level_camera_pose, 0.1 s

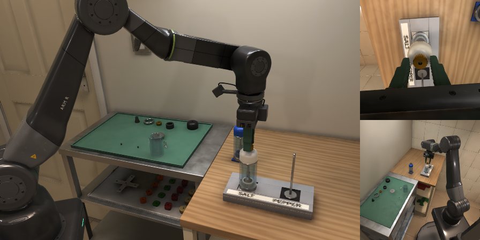R 160 428 731, 0 100 0, 37 0 93, 34. Base. Camera 603, -3 43 90, 100 7 0
R540607433500600500537500593034 B500500500

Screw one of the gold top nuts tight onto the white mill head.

R540607433500600500528500596034
